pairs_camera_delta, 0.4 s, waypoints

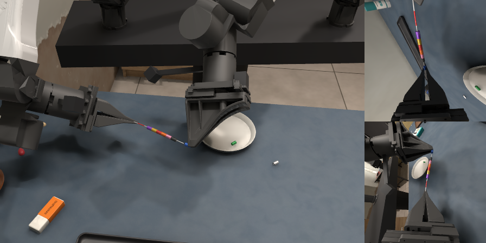R -93 -1 651, 85 23 48, -27 96 2, 0. L 18 32 603, -4 98 -18, 33 19 92, 5. Camera 525, 1 -72 -70

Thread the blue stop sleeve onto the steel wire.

R: position x=+0 y=+0 z=+0 rotation rx=+0.4 ry=+0.2 rz=+0.3 | L: position x=-5 y=-1 z=+3 rotation rx=+1.0 ry=+0.4 rz=+1.7 grip=-5
